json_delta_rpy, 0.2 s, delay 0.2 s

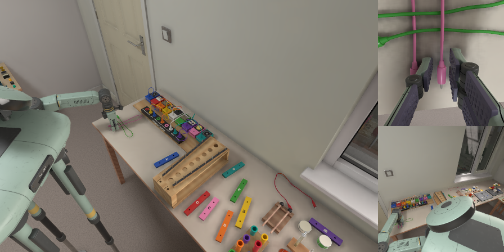R 687 -84 19, -1 0 -100, -80 -61 0, 22. Base. Camera -392 -653 1108, 71 5 -70, 7 -100 -1

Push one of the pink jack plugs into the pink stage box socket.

{"arm": {"grip": 0.05}}
